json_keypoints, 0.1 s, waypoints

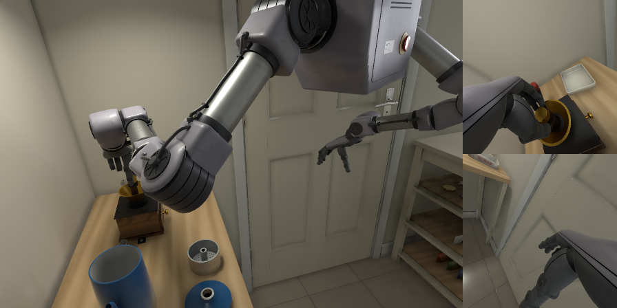R 146 -263 850, 0 0 -100, 100 0 0, 96, tips 15 -12 123, 26 105 124, 5 106 125, -16 106 122, -40 102 103. L 456 424 983, -1 2 -100, -90 43 1, 34, tips 15 -22 124, 23 -70 125, 5 -71 125, -11 -40 66, -27 -37 60. Base. Camera -295 678 1360, 68 -61 -41, -69 -72 -7
{"right": {"points": [146.4, -263.0, 970.3, 88.4, -262.7, 850.3, 204.4, -262.7, 850.3], "thumb": [15.0, -12.0, 123.1], "index": [25.9, 105.4, 124.4], "middle": [5.0, 106.3, 125.3], "ring": [-16.1, 106.2, 121.7], "little": [-39.7, 102.0, 103.2]}, "left": {"points": [456.6, 421.9, 1102.6, 431.7, 435.2, 982.9, 480.1, 412.4, 982.3], "thumb": [14.7, -22.4, 124.0], "index": [22.6, -70.5, 124.8], "middle": [5.0, -71.4, 125.1], "ring": [-11.3, -40.3, 65.6], "little": [-27.0, -37.3, 59.6]}, "base": [0.0, 0.0, 0.000]}

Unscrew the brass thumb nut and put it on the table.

{"right": {"points": [146.6, -263.2, 970.7, 88.6, -263.2, 850.7, 204.6, -263.2, 850.7]}, "left": {"points": [457.1, 422.9, 1103.6, 443.7, 447.9, 983.9, 469.9, 400.3, 983.4], "thumb": [15.0, -22.1, 124.0], "index": [22.7, -70.4, 124.8], "middle": [5.0, -71.2, 125.1], "ring": [-11.4, -40.3, 65.7], "little": [-27.4, -37.7, 58.0]}, "base": [0.2, 0.1, 0.000]}
